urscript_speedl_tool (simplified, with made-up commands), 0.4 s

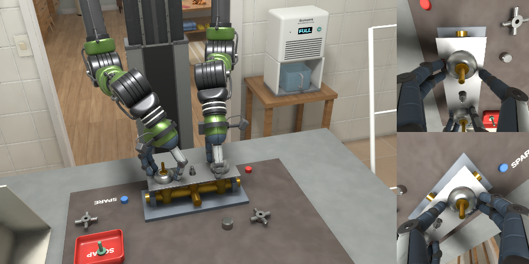R -112 577 767, -1 100 -1, -89 0 46, 58, tips 0 -39 146, 12 37 147, -12 36 146. L 22 578 792, -1 100 0, 10 0 -99, 59, tips 0 37 145, 12 -41 146, -12 -38 146. Base. Camera 693, -2 51 86, 100 4 0

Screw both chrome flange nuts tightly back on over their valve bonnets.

right: speedl(in_tool([0.003, 0.003, -0.056, 0.00, 0.00, -0.02]), a=5)
right: rq_move(124)
right: set_thumb([0.000, -0.009, -0.001])
right: set_index([0.000, 0.008, 0.000])
right: set_middle([0.000, 0.009, 0.000])
left: speedl(in_tool([0.004, 0.004, -0.065, 0.00, 0.00, -0.01]), a=5)
left: rq_move(117)
left: set_thumb([0.000, 0.012, 0.002])
left: set_index([0.000, -0.003, 0.000])
left: set_middle([0.000, -0.004, 0.003])
set_base([0.000, 0.000, 0.000])
